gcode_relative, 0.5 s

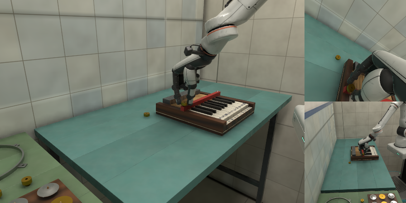R 562 -14 93, 1 -3 -100, 82 -57 3, 2, tips 8 48 177, 35 78 179, 9 64 98, -14 60 88, -31 57 80. Base. Camera 346 758 350, 39 -86 -31, -91 -41 -1

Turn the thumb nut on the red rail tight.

G91 G1 X0.0 Y0.0 Z0.0 A0.0 B0.0 C0.0 S0.0
M100 (thumb) 5.6 1.0 -3.0
M100 (index) -5.7 1.2 -0.8
